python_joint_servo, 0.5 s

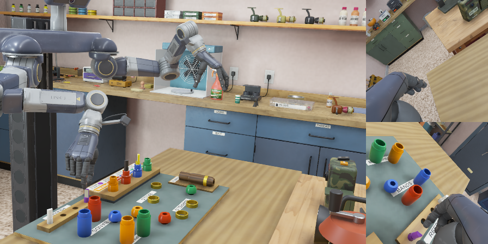R joints 56 80 -96 105 46 -103 115, 468 -323 83, 0 0 -100, 38 -92 0, 12, tips 15 27 124, 15 66 126, 6 43 74, -10 40 66, -21 39 60. L joints 48 92 -55 88 63 -98 40, 560 275 316, -1 0 -100, -99 -17 1, 96, tips 15 12 123, 21 -106 124, 4 -106 125, -13 -107 122, -28 -104 102. Torso joints 536. Base. Camera 1200 -1142 511, -46 86 -22, 88 48 6
right.servo_j([0.975, 1.400, -1.684, 1.829, 0.798, -1.797, 1.999])
right.gripper.move(0.012)
right.move_thumb(0.015, 0.027, 0.124)
right.move_index(0.015, 0.066, 0.126)
right.move_middle(0.006, 0.043, 0.074)
right.move_ring(-0.010, 0.040, 0.066)
right.move_little(-0.021, 0.039, 0.060)
left.servo_j([0.842, 1.601, -0.963, 1.532, 1.099, -1.713, 0.690])
left.gripper.move(0.096)
left.move_thumb(0.015, 0.012, 0.123)
left.move_index(0.021, -0.106, 0.124)
left.move_middle(0.004, -0.106, 0.125)
left.move_ring(-0.013, -0.107, 0.122)
left.move_little(-0.028, -0.104, 0.102)
torso.move(0.536)
base.move(0.000, 0.000, 0.000)

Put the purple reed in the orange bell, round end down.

right.servo_j([0.954, 1.337, -1.729, 1.789, 0.742, -1.795, 2.066])
right.gripper.move(0.006)
right.move_thumb(0.015, 0.031, 0.124)
right.move_index(0.015, 0.061, 0.126)
